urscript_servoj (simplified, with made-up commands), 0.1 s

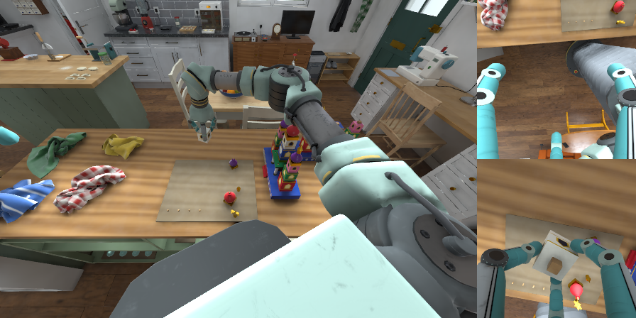R joints 93 21 -98 68 -119 94 -26, 645 -132 219, 14 1 -99, -70 -70 -10, 46, tips 0 -30 146, 28 15 150, -28 15 151. L joints 136 48 -93 105 -108 144 -84, 370 258 533, 0 0 -100, 0 -100 0, 142, tips 0 82 147, 71 -41 147, -71 -41 147. Torso joints 499. Base. Head -26 49. Camera 99 -29 671, 58 -29 -76, -44 -90 1
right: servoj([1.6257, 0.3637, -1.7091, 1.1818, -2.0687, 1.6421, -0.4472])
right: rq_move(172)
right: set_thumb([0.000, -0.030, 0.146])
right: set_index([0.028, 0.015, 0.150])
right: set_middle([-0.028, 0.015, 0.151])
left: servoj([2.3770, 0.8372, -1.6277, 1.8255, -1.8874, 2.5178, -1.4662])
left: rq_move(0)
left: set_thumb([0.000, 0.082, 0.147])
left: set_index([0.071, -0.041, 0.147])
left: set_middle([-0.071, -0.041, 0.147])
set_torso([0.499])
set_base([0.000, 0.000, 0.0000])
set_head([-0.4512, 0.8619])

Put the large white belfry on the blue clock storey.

right: servoj([1.6251, 0.3432, -1.7115, 1.1607, -2.0682, 1.6457, -0.4503])
right: rq_move(199)
right: set_thumb([0.000, -0.025, 0.145])
right: set_index([0.017, 0.010, 0.147])
right: set_middle([-0.016, 0.011, 0.148])
left: servoj([2.3792, 0.8542, -1.6432, 1.8196, -1.8955, 2.5170, -1.4911])
set_base([-0.025, -0.050, -0.0276])
set_head([-0.4497, 0.8621])
